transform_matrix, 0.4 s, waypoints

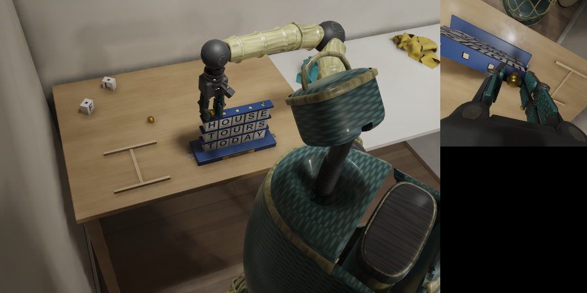R 531 -211 218, 0 0 -100, 40 92 0, 40. Base. Camera -58 623 1178, 36 -56 -75, -80 -60 6
matrix: -0.918 0.396 0.003 0.531 0.396 0.918 0.002 -0.211 -0.002 0.003 -1.000 0.218; gripper: 0.040
base: 0.000 0.000 0.000

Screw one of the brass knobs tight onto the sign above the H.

matrix: -0.915 -0.402 0.008 0.531 -0.402 0.915 0.005 -0.211 -0.009 0.001 -1.000 0.219
